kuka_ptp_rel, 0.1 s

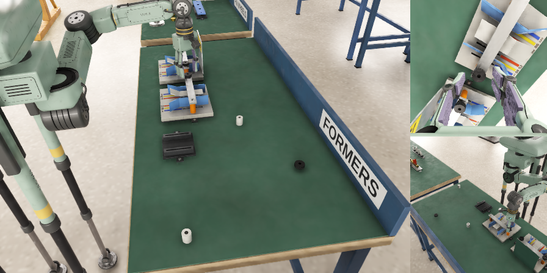R joints -87 108 81 95 -109 -96 -124, 634 304 108, 0 0 -100, -92 -39 0, 56. Torso joints 616. Base. Camera 478 -838 687, 14 77 -63, 98 -21 -4

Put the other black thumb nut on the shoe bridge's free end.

PTP_REL {A1 1.30, A2 0.53, A3 -0.65, A4 0.05, A5 -0.63, A6 -0.48, A7 -1.17}
